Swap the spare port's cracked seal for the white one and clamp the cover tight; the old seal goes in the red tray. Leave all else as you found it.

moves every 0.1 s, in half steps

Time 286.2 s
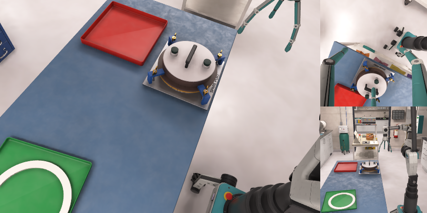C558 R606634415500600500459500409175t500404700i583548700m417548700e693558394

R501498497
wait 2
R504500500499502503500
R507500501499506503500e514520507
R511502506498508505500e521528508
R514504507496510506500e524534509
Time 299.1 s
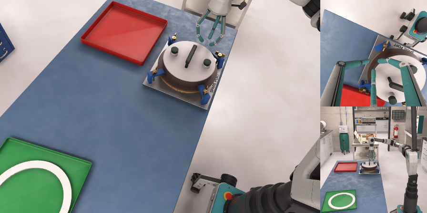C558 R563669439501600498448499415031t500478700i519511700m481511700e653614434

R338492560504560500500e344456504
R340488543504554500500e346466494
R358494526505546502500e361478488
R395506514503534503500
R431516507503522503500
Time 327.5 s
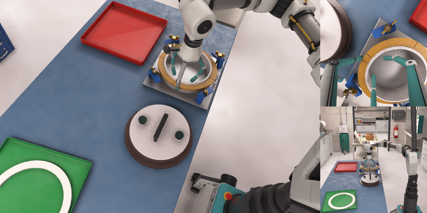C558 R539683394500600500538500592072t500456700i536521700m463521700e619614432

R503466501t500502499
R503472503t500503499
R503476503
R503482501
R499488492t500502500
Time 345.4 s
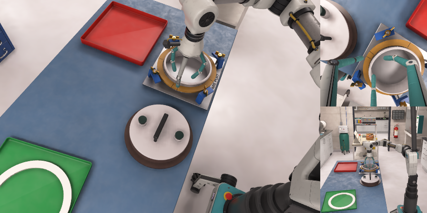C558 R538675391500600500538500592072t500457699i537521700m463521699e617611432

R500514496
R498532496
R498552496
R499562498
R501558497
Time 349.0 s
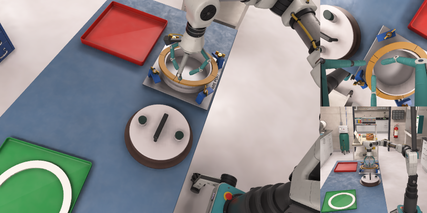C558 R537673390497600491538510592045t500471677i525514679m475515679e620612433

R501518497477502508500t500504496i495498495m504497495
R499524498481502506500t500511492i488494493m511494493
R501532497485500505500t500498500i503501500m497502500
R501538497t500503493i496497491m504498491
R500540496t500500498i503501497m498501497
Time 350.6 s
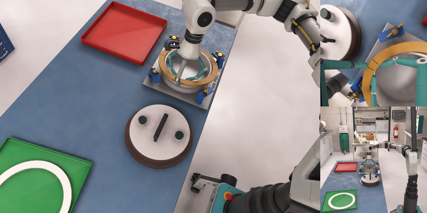C558 R537685389493597477538524590032t500477668i519511667m481512667e626619434

R499498492t500512500i490494500m510494500
R499500494t500503497i498497498m502497498
Rt500510492i491493492m509493492
R500502496t500517486i484488486m516488486
R500498496503500501500t500519488i483488488m517488488
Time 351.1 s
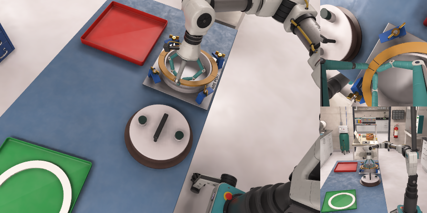C558 R536686388493597477538524590016t500480665i507509662m492510662e625620434

R502490495514500496500t500520489i486488491m514487491
R501478493529500491500i490488493m511488493e457472493
R499460494536500488500i490488493e442460489
R498444495534500489500
R500430496525500491500
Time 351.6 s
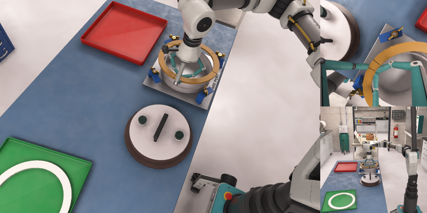C558 R537680389498600494538506592015t500481664i505510663m494511663e618615432

R501428497
R501444497
R501464497
hold
hold
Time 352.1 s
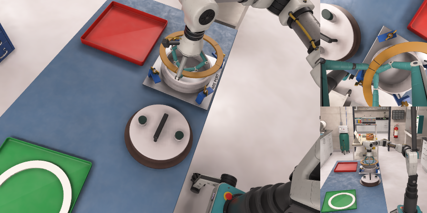C558 R537672389500600498538502592015t500481664i505510663m494511663e615611431

hold
hold
B504501502
R501498497503500501500 B516503506
B531506512
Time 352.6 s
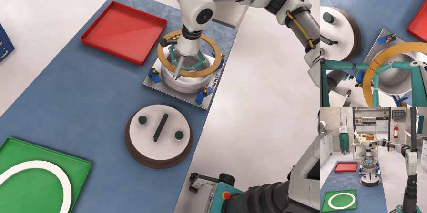C558 R533672389499600498537502593015t500481664i505510663m494511663e612610432

B539507515
B535507513
B521504508
hold
hold
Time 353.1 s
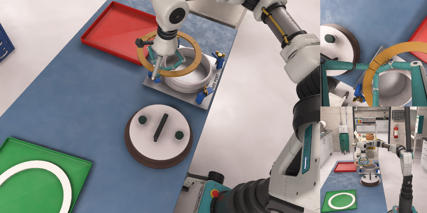C558 R517672388499600498534502594015t500481664i505510663m494511663e593610434

R505496502
hold
hold
hold
R487500525502490499500
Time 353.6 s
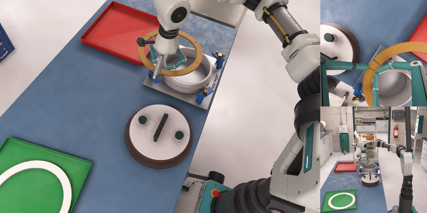C558 R517672389499600498534502594015t500481664i505510663m494511663e594610434

R473504556503478501500
R457506590501466502500
R448508609501458502500
R443508622501454502500
R438510626503454501500
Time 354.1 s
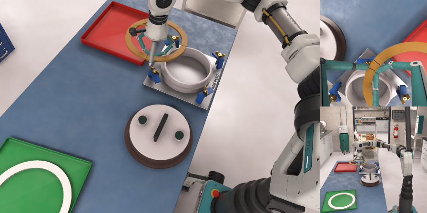C558 R508674407499600497511503599015t500481664i505510663m494511663e594612434

R439514628503452503500
R438516626503452503500
R442526625503452503500
R442536620503454503500
R446546614503458503500
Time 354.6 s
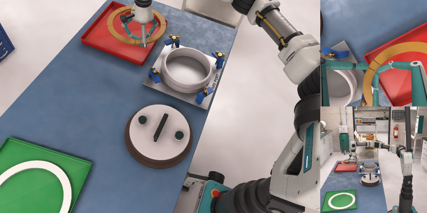C558 R497678429499600497483503598015t500481664i505510663m494511663e587613432

R452548603503462503500
R463544578503470503500
R475538553503478503500
R488524527
R494512511
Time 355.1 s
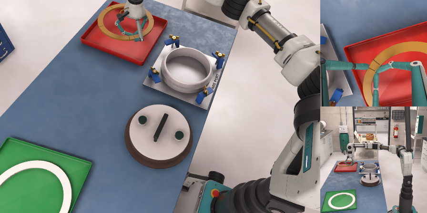C558 R490687445499600497464502593015t500481664i505510663m494511663e579616428

hold
R501496497503500503500
hold
hold
R501496497
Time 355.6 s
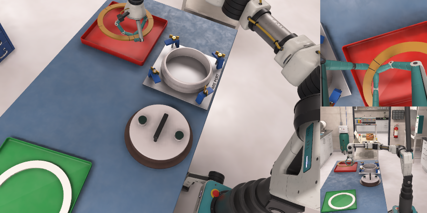C558 R489688445498600498463501593015t500481664i505510663m494511663e579617428

R501500497
R500516496
R499534494503500501500
R499548494
R500554496
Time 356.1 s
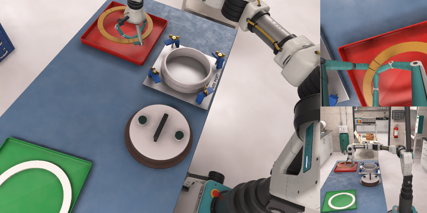C558 R489694445498600499463500593015t500481664i505510663m494511663e579619428

R501550497501500502500
R501544497
R501528497
R501514497
hold
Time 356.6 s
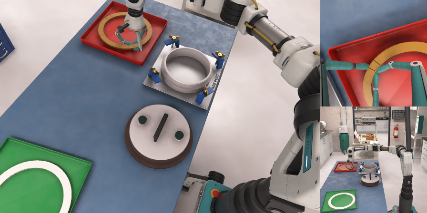C558 R489701445497600499463500593015t500481664i505510663m494511663e579622428

hold
hold
R503498497t500518491i489489491m511489491
Rt500512494i496493495m505493495
R501498497502500499500t500499500i509501501m492500501
R500498500t500490503i518506504m483505504
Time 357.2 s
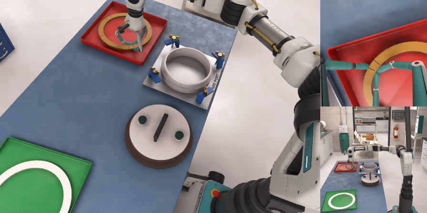C558 R489701445497600499463500593021t500480665i509511664m491512664e579623428

R498496501503500497500t500489503i519506504m482506504
R499492503t500491502i516504503m483504503
R499486503503500497500t500497501i505500501m494500501
R499476503m499498500
R499458503501500497500t500501500i498499500
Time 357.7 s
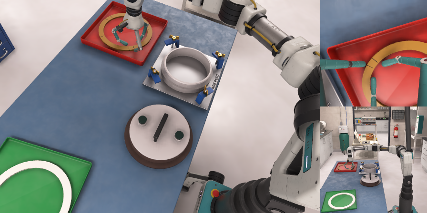C558 R489700446499600500463500593048t500470668i526515668m473515668e577622427

R501442502
R500430500
R502428499m501500500
R501444497
hold
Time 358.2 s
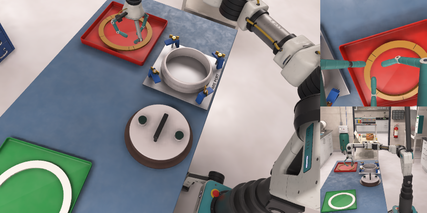C558 R488688447500600500463500593046t500470668i526515668m475515667e576617427

hold
hold
hold
R489496466500534500500m499500500
R475494435500570500500e479496487
R460494397502606499500
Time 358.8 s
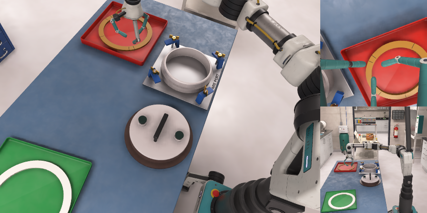C558 R487687443500600500475500597047t500470668i526515668m474515667e575616426

R452494379502628499500
R450494369502640499500
R448494365503646501500
R448494365503646501500
R446494364503646501500
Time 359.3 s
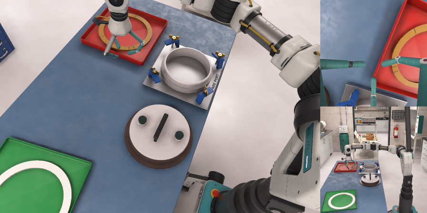C558 R478687422501600501553499585047t500470668i526515668m474515668e567615421

R446494364501646502500
R446496366501648502500
R448496365503648503500
R448496365503648503500
R447494364503648503500
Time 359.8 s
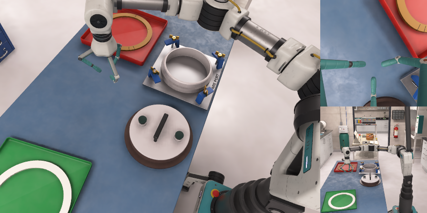C558 R467686394501600502600499493047t500470668i526515668m474515668e554615410

R448494365503648503500
R448494365503648503500
R448494365503646503500
R446494366504646505500
R446494366504646505500
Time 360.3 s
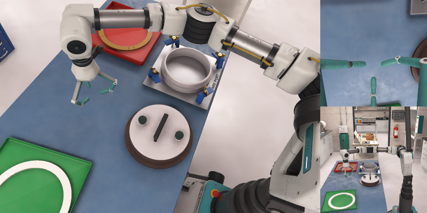C558 R456686368502600503549501413047t500470668i526515668m474515668e540615393

R446494366504646505500
R450496369504642505500
R457496385504622505500
R468496409504598505500
R481496443502562504500
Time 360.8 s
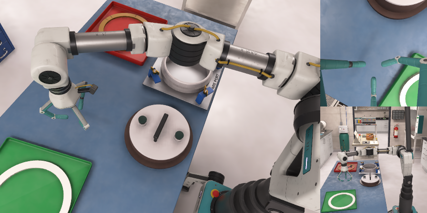C558 R447685345503600504463505407047t500470668i526515668m474515668e530615370

hold
hold
R501498497
hold
hold
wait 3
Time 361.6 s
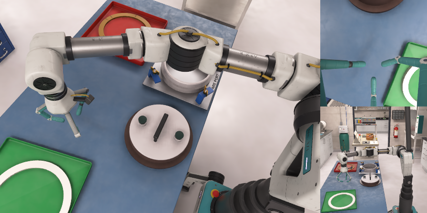C558 R445685341502600504450504413047t500470668i526515668m474515668e529614367

R504498498
hold
hold
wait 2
B500503500
B498514500
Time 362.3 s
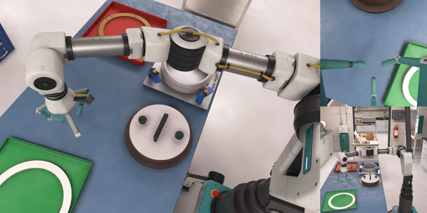C558 R446685341502600503450504413047t500470668i526515668m474515668e529614367

B497530500
B495546500
B494557500
B493561500
B493558500
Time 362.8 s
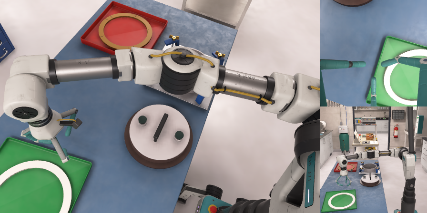C558 R439685318502600504451504413047t500470668i526515668m474515668e522614342

B494549500
B495536500
B498521500
hold
R508496512
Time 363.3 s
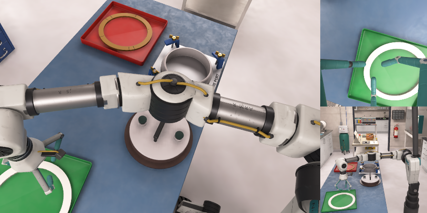C558 R434685302502600504450505413047t500470668i526515668m474515668e519614330

hold
hold
hold
hold
hold
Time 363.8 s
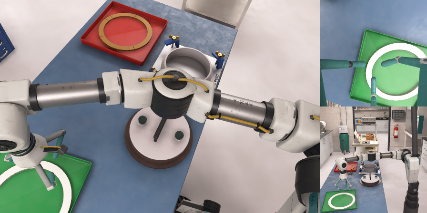C558 R435685304502600503451504413047t500470668i526515668m474515668e519614329

hold
hold
hold
R500508500
R499516503
R499518503500502500500
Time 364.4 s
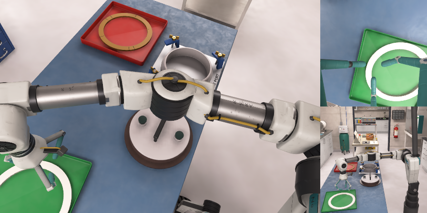C558 R435687304502600504450504413047t500470668i526515668m474515668e519615329

hold
hold
hold
R504498498
hold
hold
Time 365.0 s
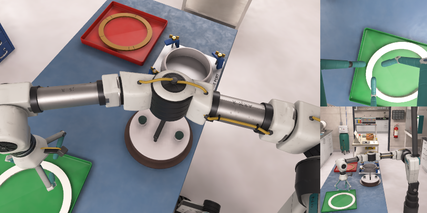C558 R434688304502600503450504414047t500470668i526515668m474515668e519616329

R503524497
R502548495
R502566495
R502566495
R503554497
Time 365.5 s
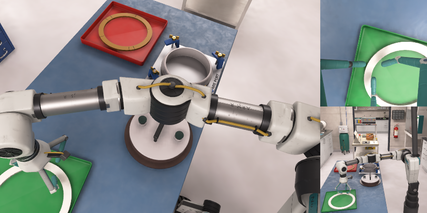C558 R434696304503600503450504414047t500470668i526515668m474515668e519620328

R503542497
R501524497
R503512497
Ri501500500
hold
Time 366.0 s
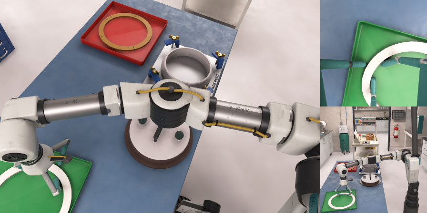C558 R435701303502600503450504414046t500470668i525514667m474515667e519623327

hold
R502502499t500506500i495498501m505498501
Rt500511500i490495501m510495501
R502504499t500512500i490494501m510495501
R503506497t500499500i490494500m510494500
Rt500504497i497497497m503497497
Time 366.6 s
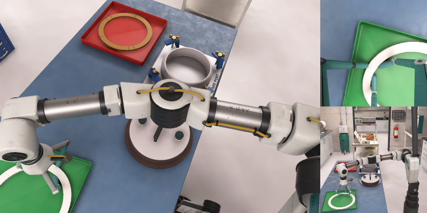C558 R434701304502600503450504414028t500478668i516511668m484511668e519623327

R503508497t500512493i490493493m509493493
Rt500520489i485490488m515490488
Rt500520489i484488488m516488488
R502498495t500520490i486487490m514487490
R502488495m511487492
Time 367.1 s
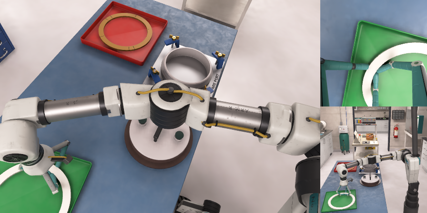C558 R435702304503600504450504414016t500481663i506510663m493511662e519623327

R502478495
R501468497
R502456499
R504444498
R504432498
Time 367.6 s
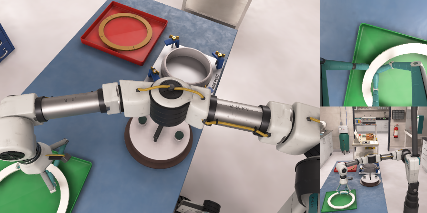C558 R435697303503600504450504414015t500481664i505510663m493511663e519620328

R502422499
R504424498
R501432497
R503450497
R503466497
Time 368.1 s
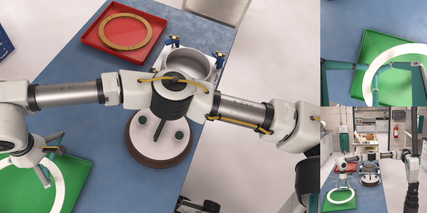C558 R435684304502600504450504414015t500481664i505510663m493511663e518614328

R503480497
hold
hold
hold
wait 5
R531494519498474501500
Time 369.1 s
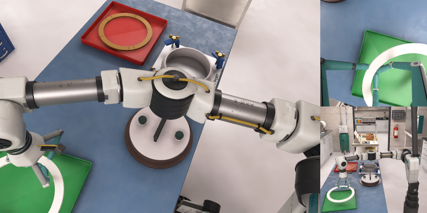C558 R435682303503600504450505414015t500481664i505510663m493511663e518612328

R560490545496446502500
R594486576494418501500
R614482593492400501500
R626480599492390501500
R631480601492384501500
